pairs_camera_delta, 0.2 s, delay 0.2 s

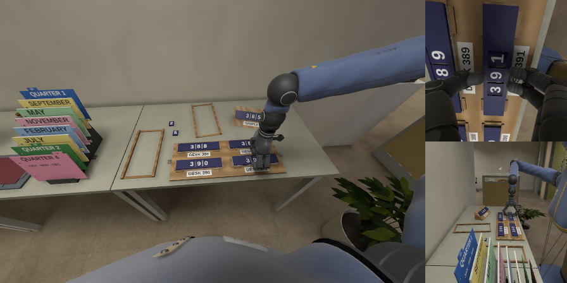R 204 84 681, 0 65 76, 7 76 -64, 40, tips 0 -32 159, 15 30 160, -15 30 160. Base. Head 1 50. Camera 606, 0 -64 -76

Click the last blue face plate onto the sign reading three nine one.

position x=+0 y=+6 z=+6 rotation rx=-0.1 ry=+0.0 rz=+0.0 grip=-15 thumb thumb_x=+0 thumb_y=+11 thumb_z=-5 index index_x=+0 index_y=-8 index_z=-3 middle middle_x=+0 middle_y=-8 middle_z=-3 | base forward=+0 left=+0 turn_left=+0.0
